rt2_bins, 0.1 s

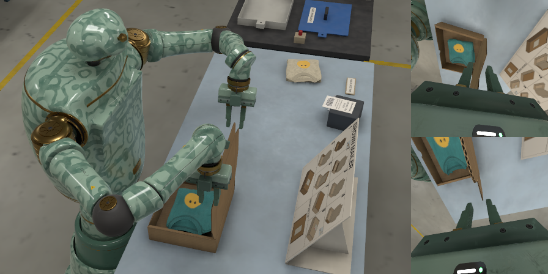R 450 -170 286, 0 0 -100, 100 6 0, 30. L 427 156 283, 2 -26 -97, 99 11 -1, 30. Base. Camera 767 -1092 1366, -25 71 -66, 95 32 -1

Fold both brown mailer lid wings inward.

0 130 129 128 128 128 128 184 130 128 128 128 128 126 187 128 128 128
